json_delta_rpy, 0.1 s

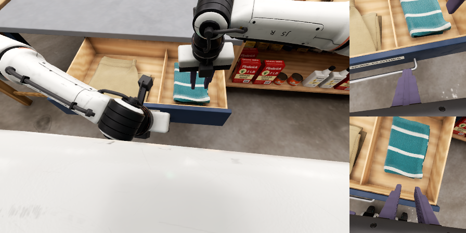R 469 -45 892, 21 -5 -98, 10 -99 7, 32. L 351 90 831, 44 -7 -89, -5 -100 5, 0. Base. Head 6 63. Camera 133 6 1296, 45 4 -89, 10 -100 0

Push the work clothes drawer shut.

{"left": {"position": {"x": 3.5, "y": 8.5, "z": -7.6}, "rotation": {"roll": 0.0, "pitch": -3.4, "yaw": 0.8}}}
